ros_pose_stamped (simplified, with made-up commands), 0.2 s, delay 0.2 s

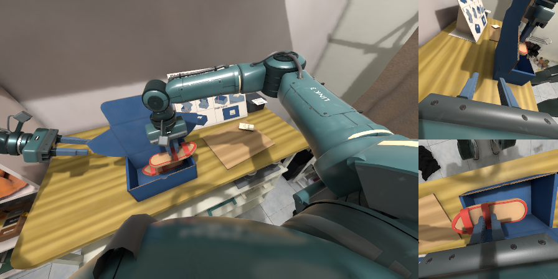R 447 -54 146, 1 -1 -100, 0 100 -1, 14. L 583 222 158, -1 -86 -50, -100 -1 2, 44. Base. Head -25 45. Camera 103 -34 521, 64 -30 -71, -42 -91 0
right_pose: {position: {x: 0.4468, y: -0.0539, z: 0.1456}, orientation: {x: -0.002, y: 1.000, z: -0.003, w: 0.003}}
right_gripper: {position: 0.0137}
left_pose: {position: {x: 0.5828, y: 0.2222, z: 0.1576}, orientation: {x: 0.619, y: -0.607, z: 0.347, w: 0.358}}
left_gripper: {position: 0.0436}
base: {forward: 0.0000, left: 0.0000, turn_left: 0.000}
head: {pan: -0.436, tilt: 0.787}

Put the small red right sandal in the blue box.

right_pose: {position: {x: 0.4399, y: 0.0022, z: 0.0929}, orientation: {x: -0.002, y: 1.000, z: -0.001, w: 0.005}}
right_gripper: {position: 0.0078}
left_pose: {position: {x: 0.5828, y: 0.2225, z: 0.1575}, orientation: {x: 0.619, y: -0.607, z: 0.347, w: 0.358}}
base: {forward: 0.0000, left: -0.0002, turn_left: 0.000}
